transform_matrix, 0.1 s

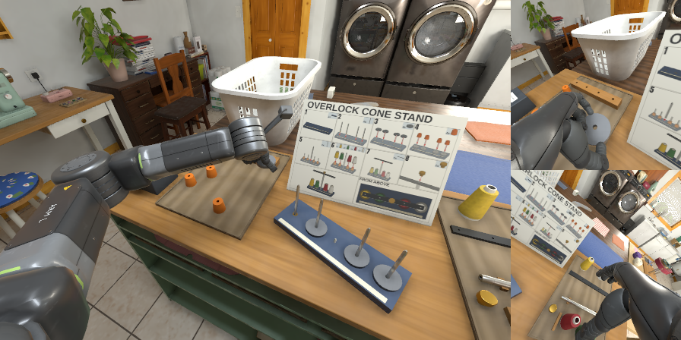R 469 -314 1115, 0 0 -100, 100 0 0, 96, tips 15 -12 123, 21 106 124, 4 106 125, -13 107 122, -28 104 102. L 593 241 947, 38 -27 -88, -59 -81 0, 34, tips 15 -13 110, 15 -80 111, 6 -44 66, -10 -41 59, -22 -40 53. Base. Head 25 35. Camera 117 37 1339, 69 35 -63, 43 -90 -4
right matrix: 0.000 1.000 0.002 0.469 1.000 0.000 0.001 -0.314 0.001 0.002 -1.000 1.115; gripper: 0.096; thumb: 0.015 -0.012 0.123; index: 0.021 0.106 0.124; middle: 0.004 0.106 0.125; ring: -0.013 0.107 0.122; little: -0.028 0.104 0.102
left matrix: 0.711 -0.592 0.380 0.593 -0.524 -0.806 -0.275 0.241 0.469 -0.004 -0.883 0.947; gripper: 0.034; thumb: 0.015 -0.013 0.110; index: 0.015 -0.080 0.111; middle: 0.006 -0.044 0.066; ring: -0.010 -0.041 0.059; little: -0.022 -0.040 0.053
base: 0.000 0.000 0.000
head: 0.442 0.604

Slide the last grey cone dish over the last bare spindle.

right matrix: 0.000 1.000 0.002 0.469 1.000 0.000 0.002 -0.314 0.002 0.002 -1.000 1.115
left matrix: 0.620 -0.711 0.332 0.576 -0.629 -0.704 -0.331 0.202 0.468 -0.004 -0.883 0.962; gripper: 0.019; thumb: 0.016 -0.017 0.110; index: 0.016 -0.076 0.110; little: -0.022 -0.041 0.052
